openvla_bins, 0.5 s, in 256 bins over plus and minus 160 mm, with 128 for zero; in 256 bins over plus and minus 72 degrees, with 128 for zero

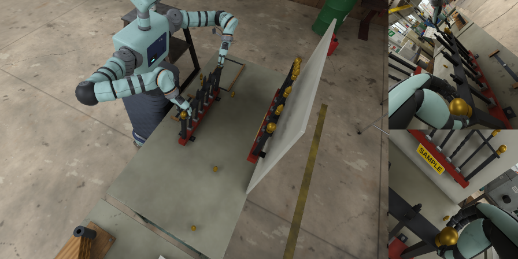R -50 -74 953, -5 54 84, 83 49 -27, 31, tips 12 18 105, 21 61 105, 5 61 106. L 150 -380 1158, -4 54 84, 15 -83 54, 31, tips 13 -18 105, 20 -61 105, 6 -62 105. Base. Camera 1015, 4 -54 -84

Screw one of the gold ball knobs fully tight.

128 129 128 131 75 47 97 128 128 128 128 128 128 128 128 128 128 129 127 132 75 46 100 128 129 128 128 128 128 128 128 128 128 128 128
